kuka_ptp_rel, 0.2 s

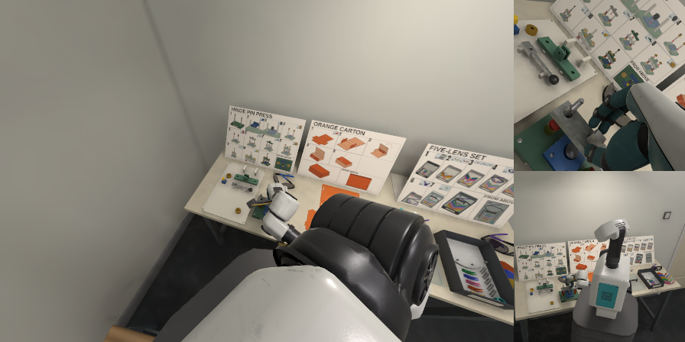R joints -31 15 126 -20 -66 54, 281 -343 109, 8 -4 -100, 77 -63 9, 19, tips 15 30 124, 24 63 125, 7 64 125, -10 42 59, -22 41 53. Torso joints 454. Base. Head -41 51. Camera 46 -54 763, 47 -42 -78, -66 -75 0

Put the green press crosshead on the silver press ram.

PTP_REL {A1 -0.10, A2 0.31, A3 0.32, A4 0.19, A5 -0.28, A6 0.13}
GRIP(20.2)
SET_index({index_x -1.1, index_y -0.3, index_z 0.0})
SET_middle({middle_x -1.0, middle_y -1.1, middle_z -0.1})
SET_ring({ring_x 0.1, ring_y -1.7, ring_z 4.1})
SET_little({little_x 0.8, little_y -0.4, little_z 2.3})
